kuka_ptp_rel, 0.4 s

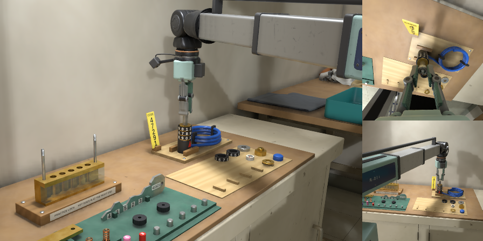R joints 23 90 195 193 -1 -91 -41, 830 -327 135, -2 -1 -100, 32 -95 0, 21. Torso joints 600. Base. Camera 159 579 412, 58 -77 -27, -79 -61 4

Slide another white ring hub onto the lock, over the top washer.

PTP_REL {A1 0.08, A2 -0.77, A3 -0.7, A4 -0.7, A5 0.32, A6 1.17, A7 -0.07}
GRIP(13.0)
